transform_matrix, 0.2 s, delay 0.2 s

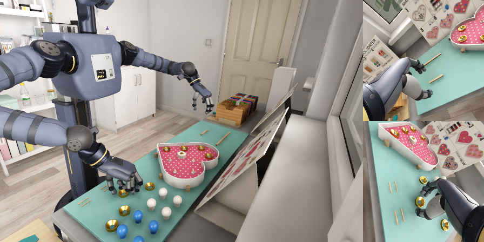R 461 -318 33, -1 0 -100, 81 58 0, 41, tips 15 18 125, 24 75 125, 6 74 125, -10 41 66, -22 39 59. L 521 245 142, 0 0 -100, -99 16 0, 56, tips 15 -11 124, 24 -82 126, 6 -82 125, -10 -40 66, -22 -39 59. Base. Camera 804 -716 489, -35 85 -39, 92 40 6
right matrix: -0.580 0.815 -0.005 0.461 0.815 0.580 0.003 -0.318 0.005 -0.003 -1.000 0.033; gripper: 0.041; thumb: 0.015 0.018 0.125; index: 0.024 0.075 0.125; middle: 0.006 0.074 0.125; ring: -0.010 0.041 0.066; little: -0.022 0.039 0.059
left matrix: -0.163 -0.987 -0.001 0.521 -0.987 0.163 0.004 0.245 -0.004 0.002 -1.000 0.142; gripper: 0.056; thumb: 0.015 -0.011 0.124; index: 0.024 -0.082 0.126; middle: 0.006 -0.082 0.125; ring: -0.010 -0.040 0.066; little: -0.022 -0.039 0.059
base: 0.000 0.000 0.000

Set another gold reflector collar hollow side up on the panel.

right matrix: -0.580 0.815 -0.002 0.461 0.815 0.580 -0.004 -0.319 -0.002 -0.004 -1.000 0.029; gripper: 0.028; thumb: 0.015 0.025 0.125; index: 0.024 0.068 0.125; middle: 0.006 0.066 0.125; ring: -0.010 0.041 0.065; little: -0.021 0.039 0.059
left ring: -0.010 -0.041 0.066; little: -0.021 -0.039 0.059
